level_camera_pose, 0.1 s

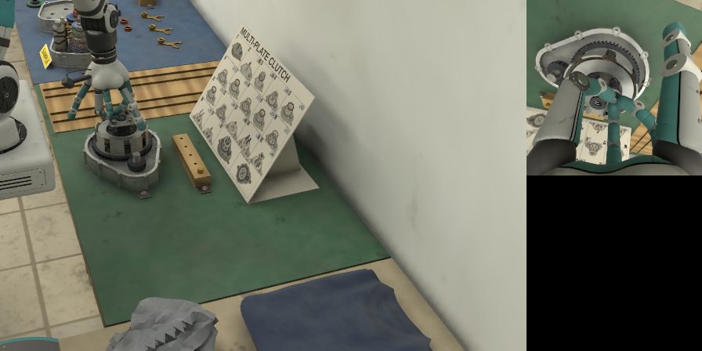R -318 937 1538, 6 100 -4, 29 2 96, 6, tips 0 -12 132, 94 -30 144, 8 8 132, -7 8 133, -91 -30 144. Base. Camera 1859, 3 58 81, 100 -6 0
R420734634506600496529502596006t500500500i500500500m500500500r500500500l500500500 B500500500

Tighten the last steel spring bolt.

R420734636506600497529501596000t500517484m489487485r511487485l502501501
